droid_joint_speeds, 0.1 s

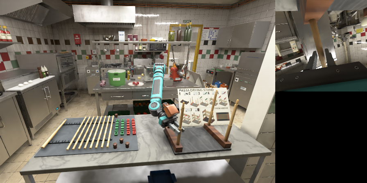R joints 36 -2 116 104 43 -116, 725 -298 149, 98 10 -16, -10 99 1, 27. Base. Camera 1146 -753 589, -85 40 -34, 42 91 0

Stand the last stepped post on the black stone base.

[0.11, -0.09, 0.10, -0.06, 0.10, 0.02, 0.76, 0.000, 0.000, 0.00]
